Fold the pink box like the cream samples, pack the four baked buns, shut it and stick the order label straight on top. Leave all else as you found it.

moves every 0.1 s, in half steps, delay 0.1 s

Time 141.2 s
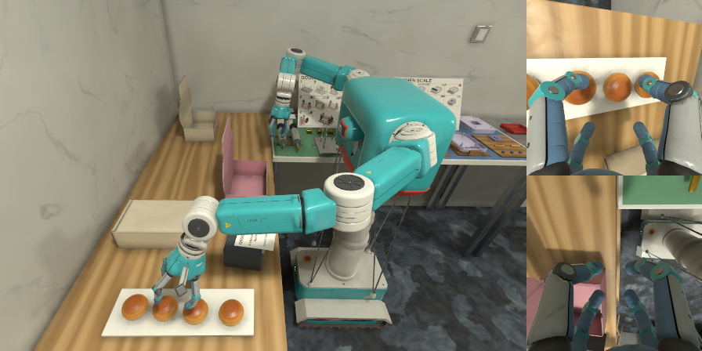C535 R513628513489599493572503430040t500473624i527500623m500526623r473500623e530569588 L449641338465592483440464429077t500545623i545500623m500455623r455500623e538583353

B553502507
B544502502
B531503499
B516503496
hold
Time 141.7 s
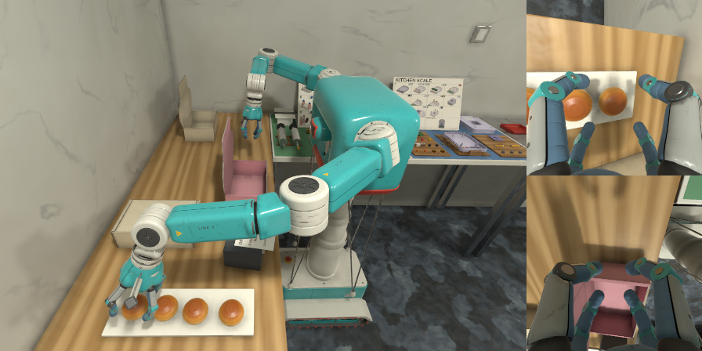C535 R489628509490599493574502433040t500473624i527500623m500526623r473500623e507569585 L432641332466592481442464427077t500545623i545500623m500455623r455500623e522583351

hold
hold
hold
L484532518511490499500i499500500m500501500 B500500500
L472564538519480499500
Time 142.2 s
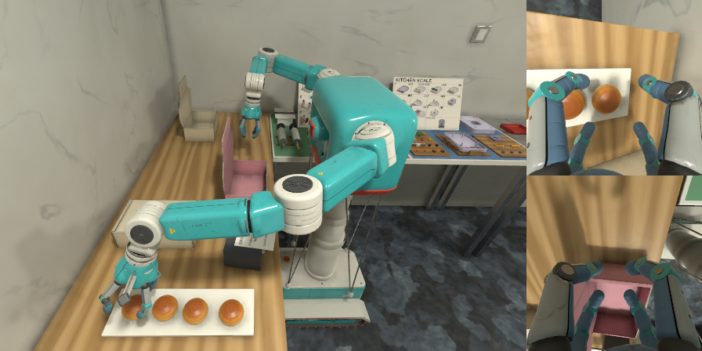C535 R489628511490599493573503432040t500473624i527500623m500526623r473500623e508569586 L429641334465592482442464427077t500545623i545500623m500455623r455500623e518585353

L473576536517482499500
L483564522511488499500
L495554509
L499548502502498501500
L500528500
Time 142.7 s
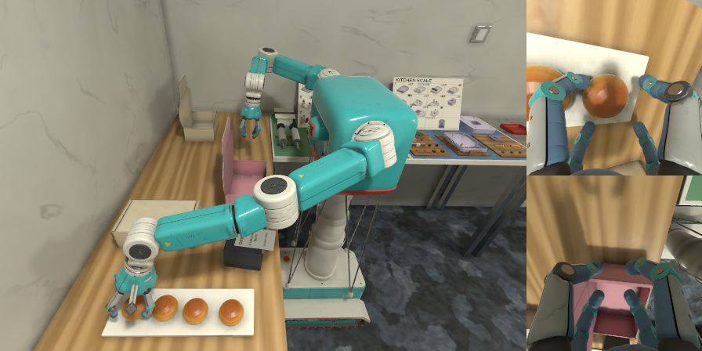C535 R489628511490599493573503432040t500473624i527500623m500526623r473500623e508569586 L424659341468594489451474417076t500545623i545500623m500455623r455500623e509597368

L502508501
Lt500492500i492500500m500508501r508500500
Lt500488500i488500500m500512501r512500500
L501506496t500488500i488500500r512500500
Lt500492500i489500500m500506500r512500500
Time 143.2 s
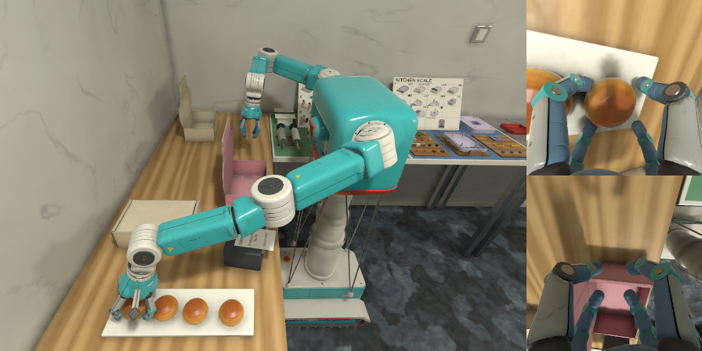C535 R489628511490599493573503432040t500473624i527500623m500526623r473500623e508569586 L424661341468594490451474417058t500537624i538500623m500465623r462500623e509597369

Lt500495499i494500499m500505499r506500499
Lt500494498i492500498m500508498r507500498
Lt500494498i493500498m500508499r506500498
hold
L502498501r504500499
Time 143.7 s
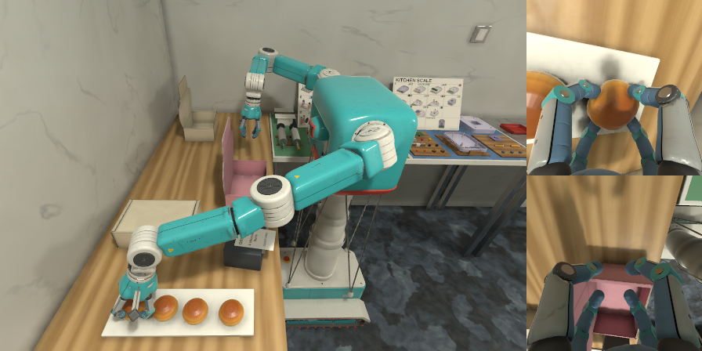C535 R489628511490599493573503432040t500473624i527500623m500526623r473500623e508569586 L424662341468594490451474417042t500529622i529500622m500473622r472500622e509598369

L502500499t500497499i496500499m500504499r504500499
hold
Lt500497500
L502484501
L504458501i497500500m500503500
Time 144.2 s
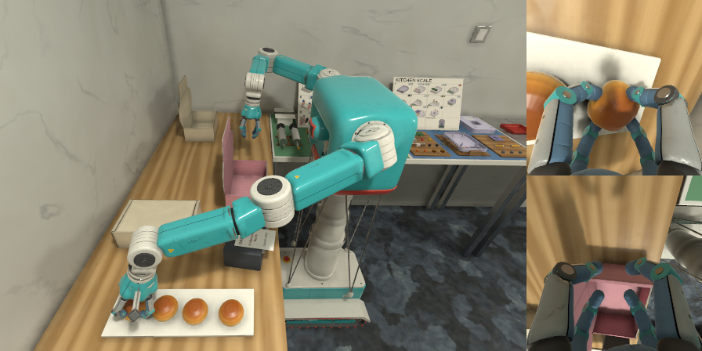C535 R489628511490599493573503432040t500473624i527500623m500526623r473500623e508569586 L424662341468594489451474417038t500527622i527500622m500475621r473500622e510597368

L506438502t500497500i496500500r504500500
L508432502t500497499m500504499
L508434502m500504499
L506434502t500498500i498500500m500502500r502500500
L506448502t500499500i499500500m500501500r501500500e508468486
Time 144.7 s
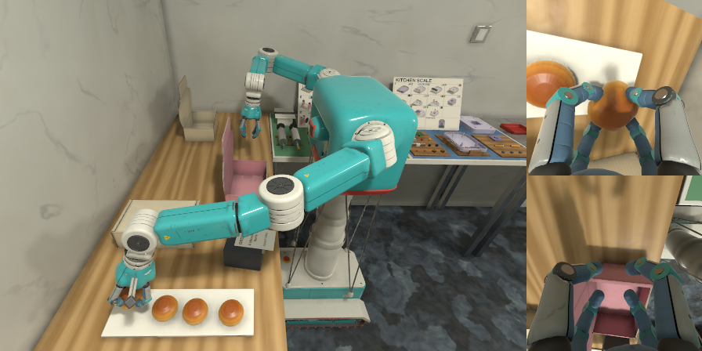C535 R489628511490599493573503432040t500473624i527500623m500526623r473500623e508569586 L426647341468594489451474417036t500525622i526500622m500476622r475500622e514588358

L504472501r501500500
L502492501t500499500i499500500m500501500r501500500
Lr500500499
Li499500500m500500501r499500500
Lt500499500
